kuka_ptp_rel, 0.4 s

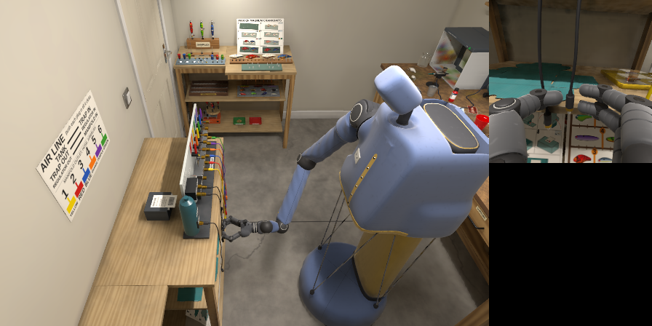R joints 20 27 -79 80 65 -16 129, 777 -132 527, 100 1 -6, 1 -100 0, 24, tips 0 -24 158, 15 23 160, -15 23 160. Torso joints 651. Base. Camera 657 935 2076, -1 -73 -69, -100 1 0

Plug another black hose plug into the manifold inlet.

GRIP(9.8)
SET_thumb({thumb_x 0.0, thumb_y 1.0, thumb_z 0.0})
SET_index({index_x 0.0, index_y -4.3, index_z 0.0})
SET_middle({middle_x 0.0, middle_y -4.3, middle_z 0.0})
